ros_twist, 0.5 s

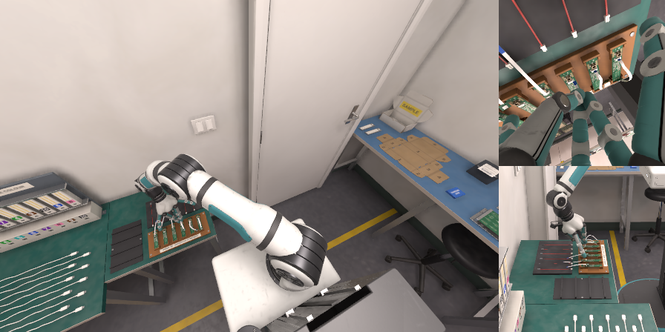R 477 342 872, -44 -23 -87, -84 -23 49, 0, tips 0 -6 148, 98 -32 140, 6 3 150, -5 3 150, -98 -32 141. Base. Camera 13 159 1731, 58 -26 -77, -40 -92 0

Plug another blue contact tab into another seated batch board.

twist: {linear: {x: -0.005, y: 0.008, z: -0.009}, angular: {x: 0.10, y: 0.03, z: 0.00}}
gripper: {position: 0.000}
thumb: {thumb_x: 0.000, thumb_y: 0.000, thumb_z: 0.000}
index: {index_x: 0.000, index_y: 0.000, index_z: 0.000}
middle: {middle_x: 0.000, middle_y: 0.000, middle_z: 0.000}
ring: {ring_x: 0.000, ring_y: 0.000, ring_z: 0.000}
little: {little_x: 0.000, little_y: 0.000, little_z: 0.000}
cmd_vel: {linear: {x: 0.000, y: 0.000}, angular: {z: 0.000}}
